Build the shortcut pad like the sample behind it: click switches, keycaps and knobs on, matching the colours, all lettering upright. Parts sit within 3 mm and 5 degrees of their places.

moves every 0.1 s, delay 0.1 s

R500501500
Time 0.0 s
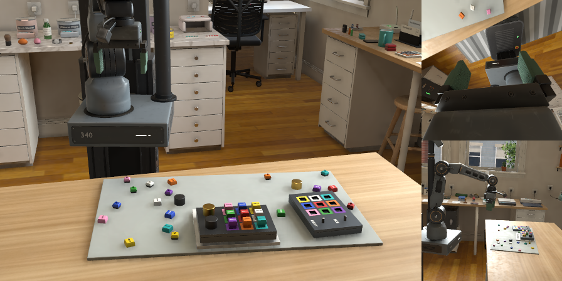C522 R446578544500600499400500499094e421514623

R500499500
R500493500e500492501
R500486500e500483501
R500480500e500479501
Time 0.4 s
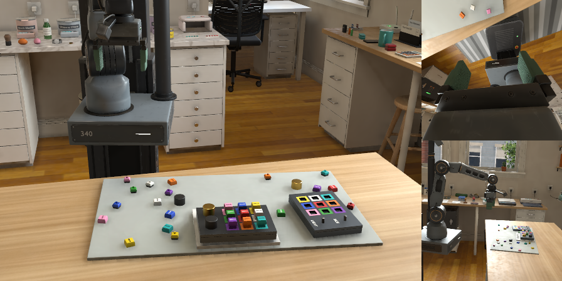C522 R446574544500600499400500499094e421510624

R500475500e499479501
R500476500e499479502
R500480500e500479501
R500481500e500479501
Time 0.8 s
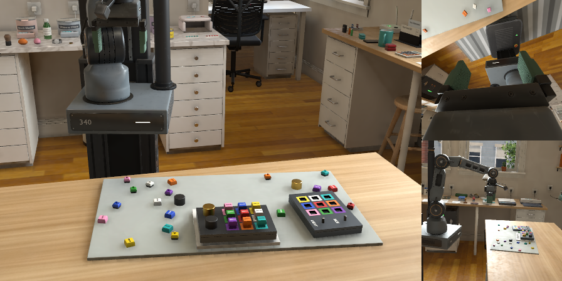C522 R446563544500600499400500499094e421501624

R500481500e500479501
R500482500e500479501
R500481500e500479501
R499482500e500479501
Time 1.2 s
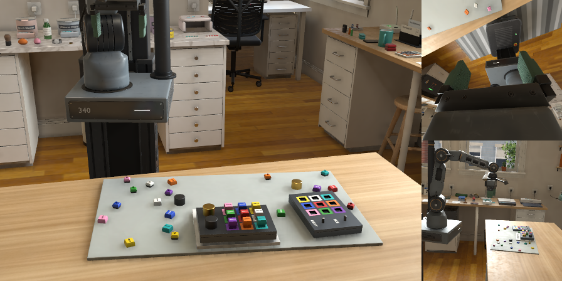C522 R446554544500600499400500499094e421492624

R499486500e500479500
R500494500e500487500
hold
hold
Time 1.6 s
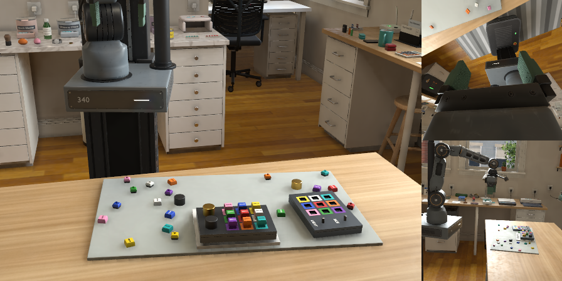C522 R446550544500600499400500499094e421486623

hold
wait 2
B500500503
B500500512
B500500523
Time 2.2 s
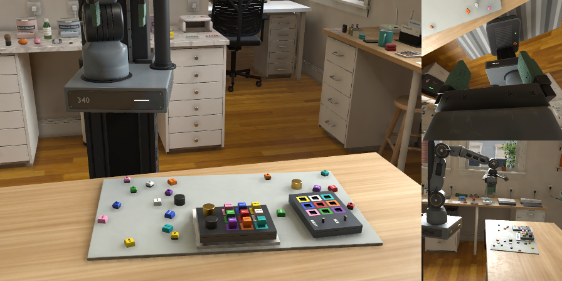C522 R447550544500600499400500498094e421486623

B500500535
B500500544
R501501500 B500500552
B500500559
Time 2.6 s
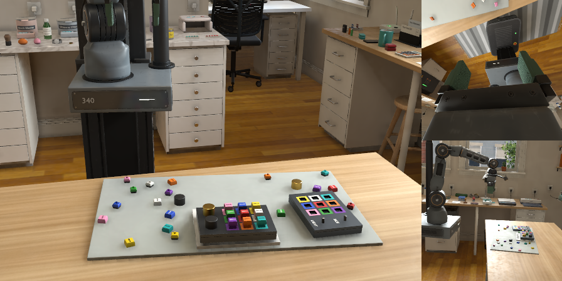C522 R458550548500600499401500487094e424486624

B500500565
B500500571
R500501501 B500500575
B500500578
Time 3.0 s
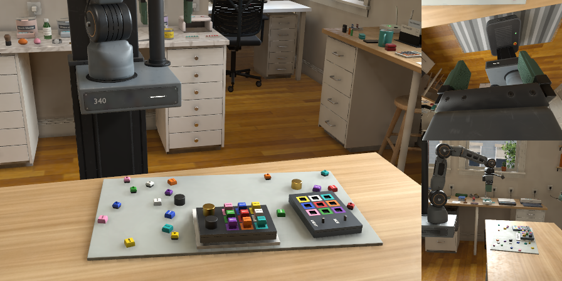C522 R478550558500600499406500467094e429486626

B500500579
B500500579
B500500576
B500500573
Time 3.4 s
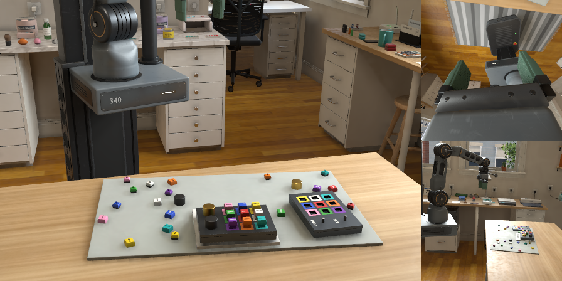C522 R497550575500600500416500445094e433486629

B500500568
B500500562
B500500554
R500501499 B500500545
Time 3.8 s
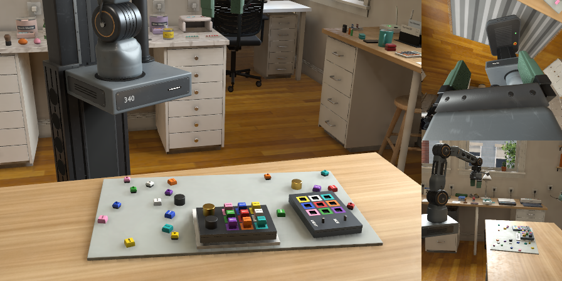C522 R510550592500600500429500429094e436486632

B500500536
B500500526
B500500516
R499501499 B501500506
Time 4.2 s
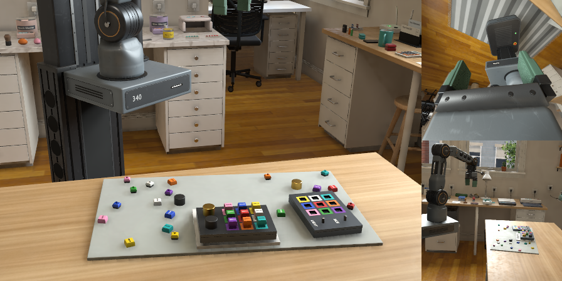C522 R515550602500600500437500423094e438486634

B507500504
B518500508
B530500516
B541501522
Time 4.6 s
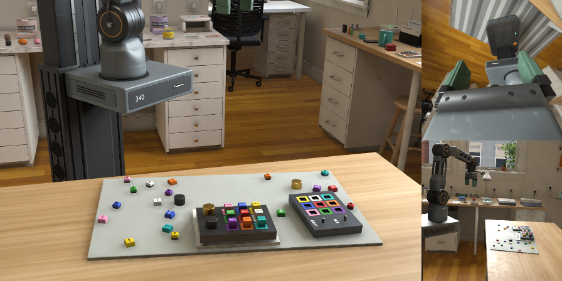C522 R519550601501600500438500421094e443486629

B550501527
R501501500 B557502529
B561502532
B563502532
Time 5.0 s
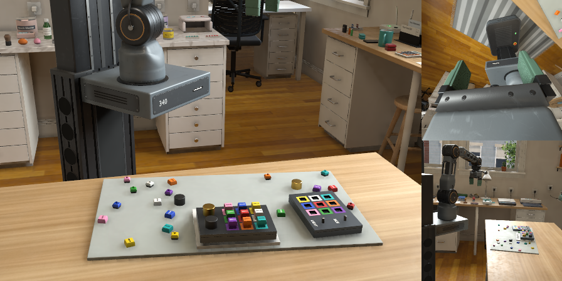C522 R541550595501600500445500416094e464486617

B563502531
B560502530
B555502528
B547501524
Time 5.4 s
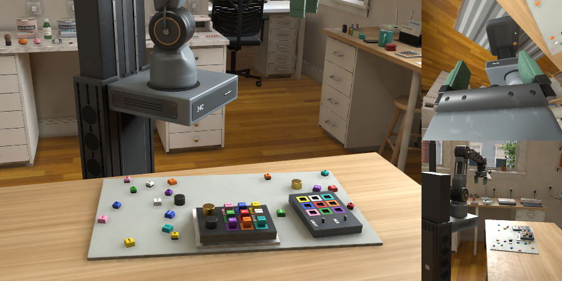C522 R568550591500600500454500411094e488486606

B538501519
B528501514
B516500508
hold
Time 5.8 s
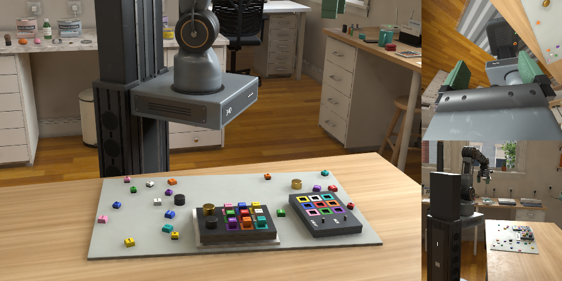C522 R583550591500600500459500409094e500486601

hold
hold
hold
R499497493500502500500
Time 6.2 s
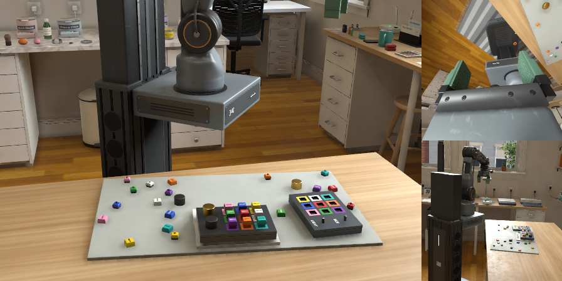C522 R583550590501600500459500409094e500486601

R497493484500505500460
R495493470500510500460
R494496457500514500460
R492500448500517500500
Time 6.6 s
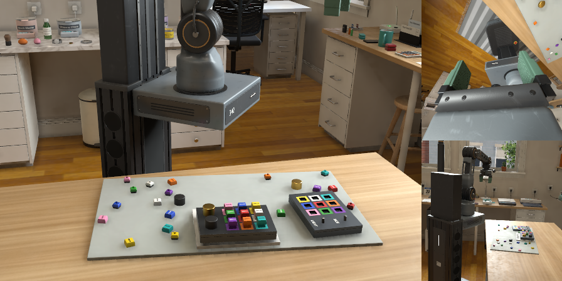C522 R581547581501600500449500414090e500486600

R492506445500518501460
R493522450500516501460
R494539458499514500461
R495550469499511500500
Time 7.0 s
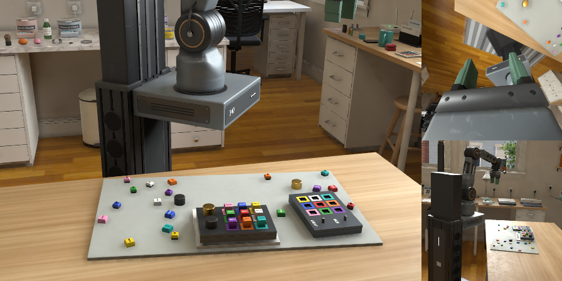C522 R578553559500600501429501429054e505487595

R496556478499507500500
R497560484499505500500
R498560488499504500500
R499561491500503500500
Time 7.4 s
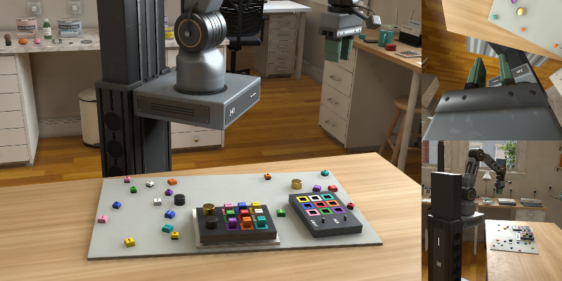C522 R576577549500600500422500438028e514490588

R499561493500502500500
R499561495
R499560496499501499500
R499561498
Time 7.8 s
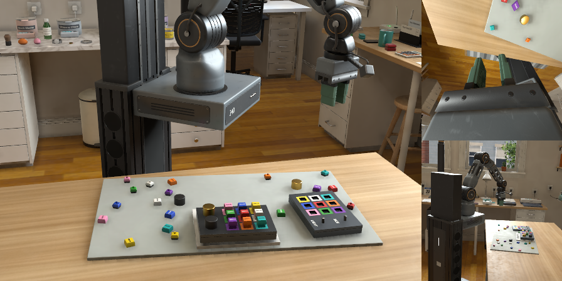C522 R576603546500600500420500440028e527498579

R500559498500501500500
R500553499500501500500
R500544500
R500532500
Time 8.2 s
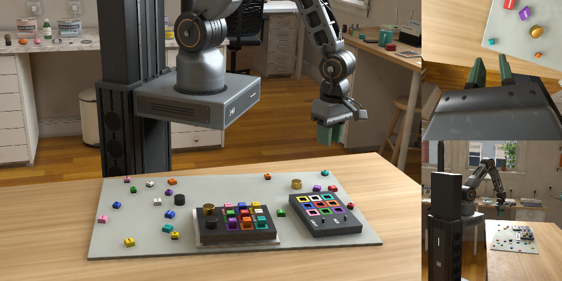C522 R576628545500600500419500441028e539510570

R500522500
R500513500
R500506500
R500502500
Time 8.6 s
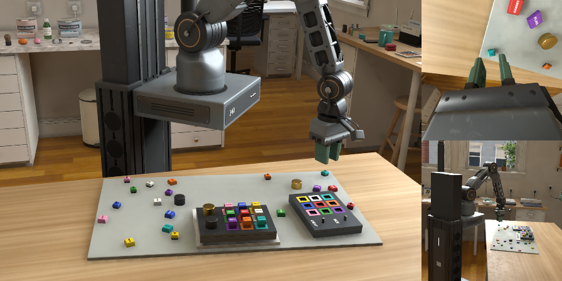C522 R576636545500600500419500441028e542514568

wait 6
R500502500
hold
hold
hold
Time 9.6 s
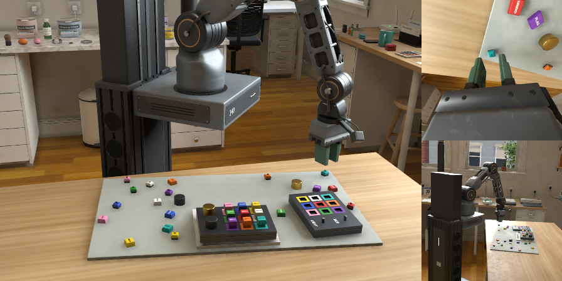C522 R576636545500600500419500441028e542514568

R500507500500499500500
R500513500
R500517500500499500500
R500519501
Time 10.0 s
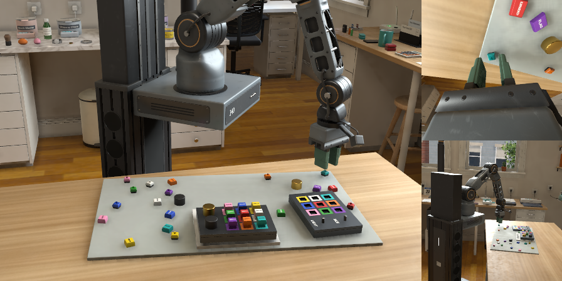C522 R576641545500600500420500440028e544517567

R500518501
R500514500
R500510500
R500507500
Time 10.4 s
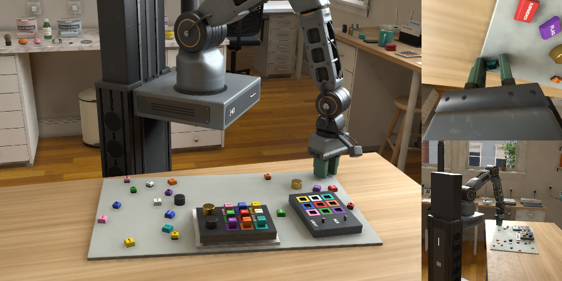C522 R576646545500600500420500440028e546521565

R500505500
hold
hold
R500500500500499500500
R500496500500499500472
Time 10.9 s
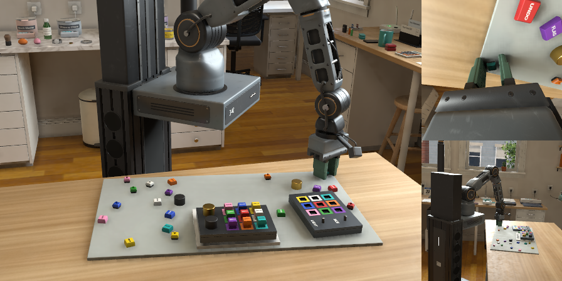C522 R576646545501600500420500439028e546521565

R500496500
hold
hold
hold
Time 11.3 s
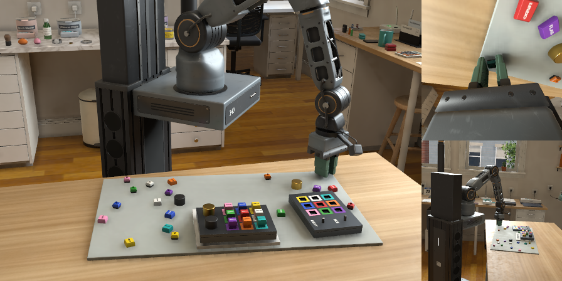C522 R576645545500600500421500439015e546520566

hold
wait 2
R500493499
R499484497500501500500
R497478487500504500500
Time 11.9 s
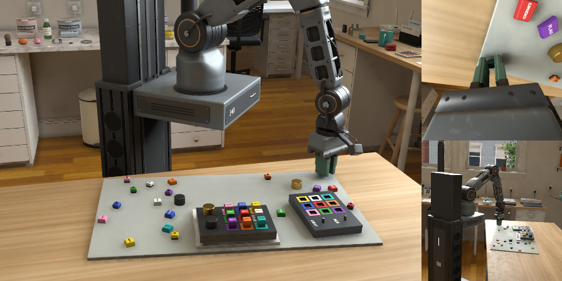C522 R576643545501600500421500439014e544517567

R496476476500508500500
R494481463500512500500
R492489454500515500500
R491496450500517500500
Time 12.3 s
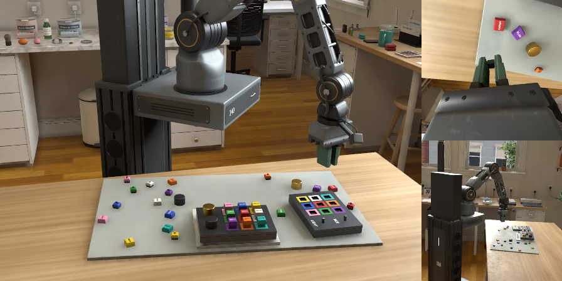C522 R573633532501600500413501451014e537514562

R492500450500516500500
R493504456500514501500
R494506464500512501500
R496508475499508500500
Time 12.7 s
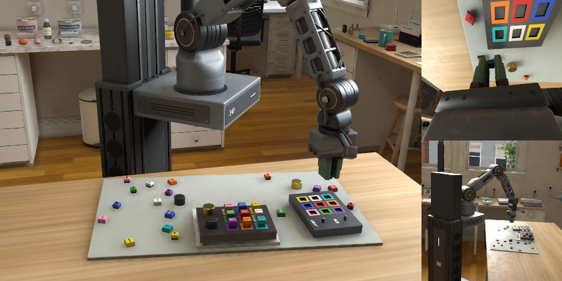C522 R570633512500600500404500473014e534521552

R497509484499505500500
R499507493
R500504498500501500500
hold
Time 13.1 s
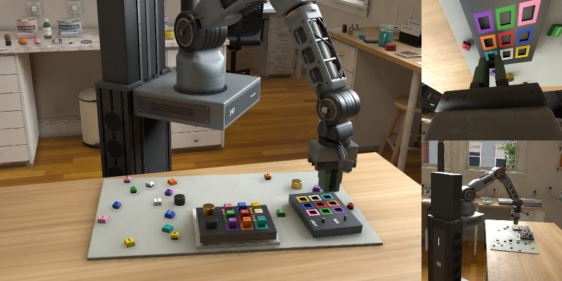C522 R568636506500600500402500479014e534524550

hold
hold
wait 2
R500507500
R500512500
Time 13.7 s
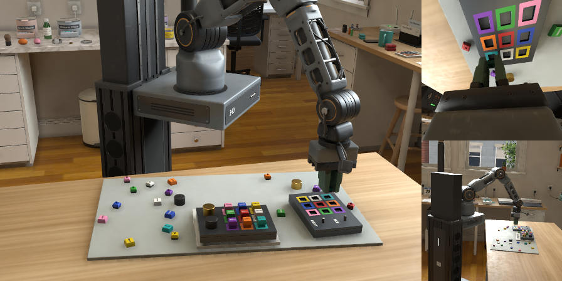C522 R568636506500600500402500480014e534524549

R500511500
R499508500
R500506500
R500505500
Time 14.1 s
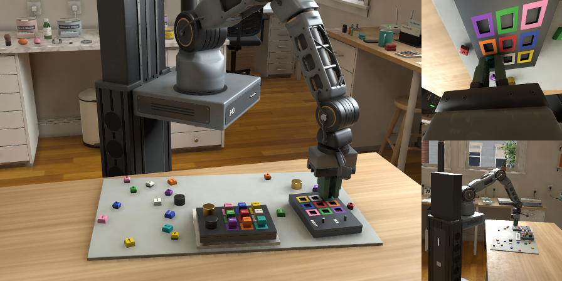C522 R568640506500600500402500480014e535527548

hold
hold
R500507500
R500511500
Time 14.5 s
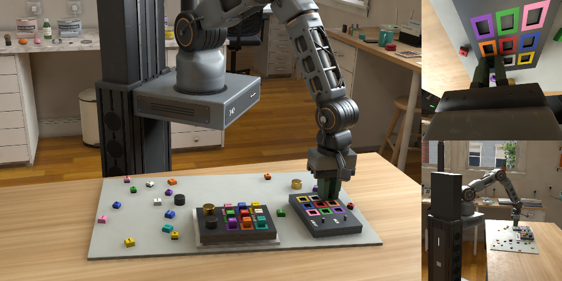C522 R568641506500600500402500480014e535527548

R501512500
R501512500500500500500
R500507500
R500501500
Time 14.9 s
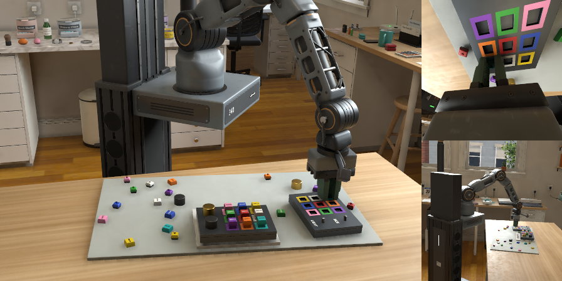C522 R568641506500600499402500480014e535527548

R500499500
hold
hold
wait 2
R501499500500500500510
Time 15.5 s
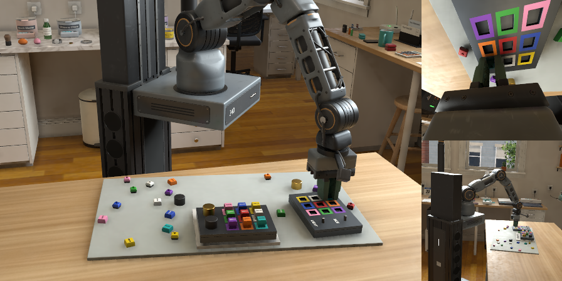C522 R568641506500600500402500480014e535527548

R501499500500500500505
R500499500
hold
hold
hold
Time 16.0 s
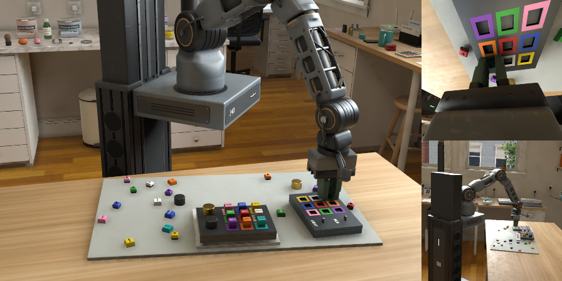C522 R568640506500600499402500480019e535526548

hold
hold
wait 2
R501494500500499500500
R502487500500496500503
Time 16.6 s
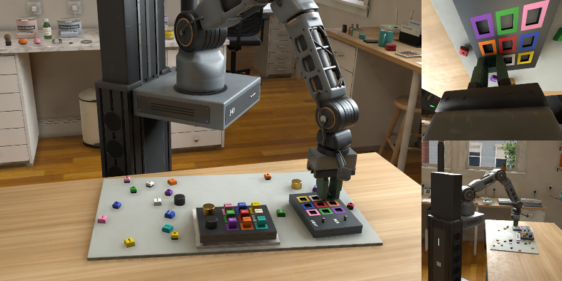C522 R569639506500600500402500479019e535526549

R507489498500488500500
R512495496500479500500
R516498495500472500500
R518499495500469500500
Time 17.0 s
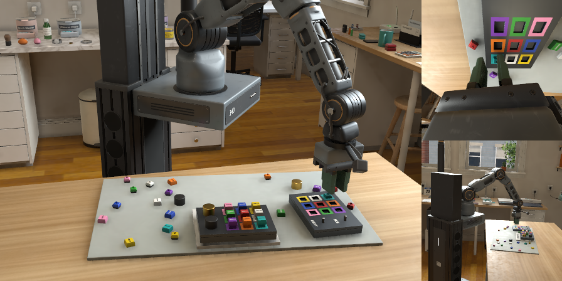C522 R573635504500600499412500452022e536526550

R519501494500468500500
R518503494500468500500
R515506496500472500500
R513508496500477500500
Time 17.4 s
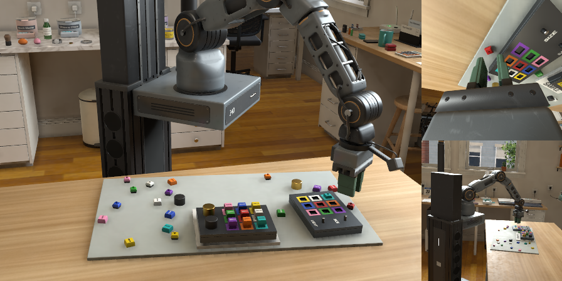C522 R581636502500600500444500417022e539531549

R508511497500486500500
R504514499500494499500
R501510500500498499500
R500505500
